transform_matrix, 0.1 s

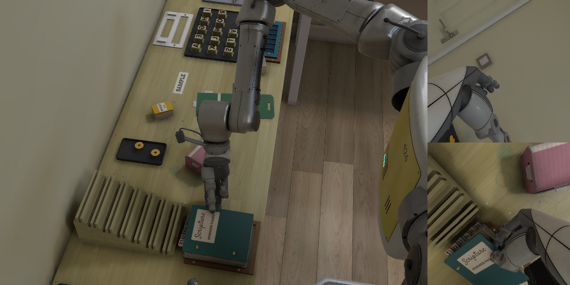R 480 -74 54, -19 87 -46, 5 -46 -88, 3, tips 17 41 134, 25 60 134, 3 60 133, -11 43 72. L 486 332 371, 79 -60 12, -61 -79 -2, 104, tips 9 10 133, 25 -112 135, 6 -113 135, -11 -113 131. Base. Camera 360 665 1176, 10 -64 -76, -98 -17 1
right matrix: 0.981 0.046 -0.189 0.480 0.188 -0.465 0.865 -0.074 -0.048 -0.884 -0.464 0.054; gripper: 0.003; thumb: 0.017 0.041 0.134; index: 0.025 0.060 0.134; middle: 0.003 0.060 0.133; ring: -0.011 0.043 0.072
left matrix: -0.107 -0.606 0.788 0.486 0.063 -0.795 -0.603 0.332 0.992 -0.015 0.123 0.371; gripper: 0.104; thumb: 0.009 0.010 0.133; index: 0.025 -0.112 0.135; middle: 0.006 -0.113 0.135; ring: -0.011 -0.113 0.131
base: 0.000 0.000 0.000

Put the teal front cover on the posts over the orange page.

right matrix: 0.981 0.044 -0.190 0.480 0.188 -0.467 0.864 -0.092 -0.050 -0.883 -0.467 0.057; gripper: 0.004; thumb: 0.017 0.040 0.133; index: 0.025 0.062 0.133; middle: 0.004 0.062 0.132
left matrix: -0.109 -0.606 0.788 0.486 0.062 -0.795 -0.604 0.331 0.992 -0.017 0.124 0.371
